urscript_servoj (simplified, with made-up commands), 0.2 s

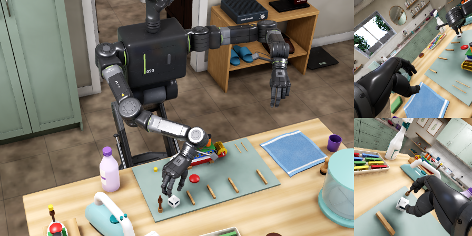R joints 78 0 -69 45 11 -103 100, 672 -151 82, 18 -24 -95, 38 -88 29, 45, tips 15 17 124, 24 77 125, 6 77 125, -10 41 66, -22 40 59. L joints 99 83 -82 107 97 -46 -1, 503 354 243, 31 -16 -94, -84 41 -34, 34, tips 15 -22 125, 24 -71 125, 6 -72 125, -10 -41 66, -22 -39 60. Torso joints 280. Base. Camera 1788 -595 1429, -71 29 -64, 37 93 1
right: servoj([1.3561, 0.0083, -1.2122, 0.7889, 0.1948, -1.7991, 1.7532])
right: rq_move(136)
right: set_thumb([0.015, 0.017, 0.124])
right: set_index([0.024, 0.077, 0.125])
right: set_middle([0.006, 0.077, 0.125])
right: set_ring([-0.010, 0.041, 0.066])
right: set_little([-0.022, 0.040, 0.059])
left: servoj([1.7358, 1.4424, -1.4305, 1.8677, 1.6879, -0.8111, -0.0248])
left: rq_move(164)
left: set_thumb([0.015, -0.022, 0.125])
left: set_index([0.024, -0.071, 0.125])
left: set_middle([0.006, -0.072, 0.125])
left: set_ring([-0.010, -0.041, 0.066])
left: set_little([-0.022, -0.039, 0.060])
set_torso([0.280])
set_base([0.000, 0.000, 0.0000])

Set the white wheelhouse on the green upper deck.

right: servoj([1.3352, 0.0055, -1.2116, 0.7728, 0.1867, -1.7631, 1.7670])
right: rq_move(135)
right: set_thumb([0.015, 0.016, 0.124])
right: set_middle([0.006, 0.076, 0.125])
right: set_little([-0.021, 0.040, 0.059])
left: rq_move(163)
left: set_index([0.024, -0.072, 0.125])
left: set_ring([-0.010, -0.041, 0.065])
set_base([0.000, 0.000, 0.0001])
